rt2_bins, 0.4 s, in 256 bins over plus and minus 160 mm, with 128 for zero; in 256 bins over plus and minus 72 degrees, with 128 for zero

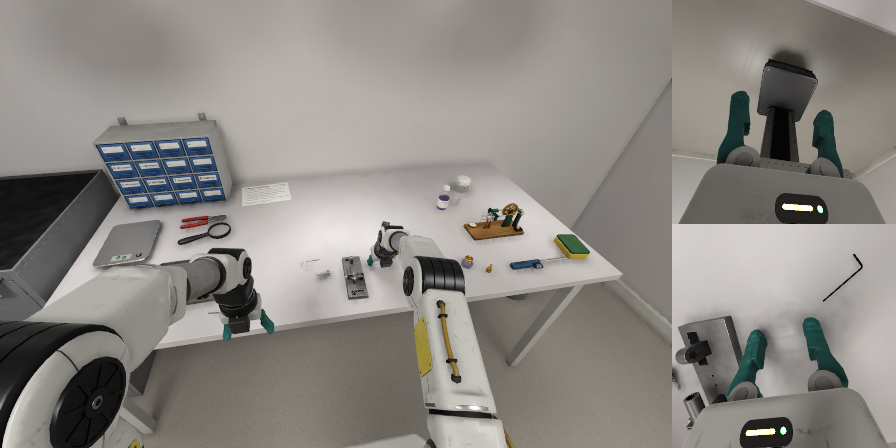R 678 -270 766, 41 0 -91, 1 -100 0, 42. L 387 110 928, 0 0 -100, 0 -100 0, 72. Camera 27 -15 1493, 76 -13 -64, -17 -99 0

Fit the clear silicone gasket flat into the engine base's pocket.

0 128 128 128 128 128 128 119 128 128 128 128 128 128 0
